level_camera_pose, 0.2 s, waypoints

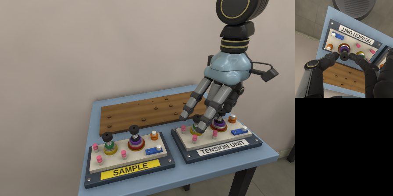R 201 286 398, 0 100 0, -85 0 -53, 30, tips 0 -27 176, 30 125 157, 0 26 178, -30 125 157. Base. Camera 382, -4 50 87, 100 8 0
R550572350500600500415500447030t500500500i500500500m500500500r500500500 B500500500

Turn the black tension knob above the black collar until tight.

R550572350500600501447501415030i500501500
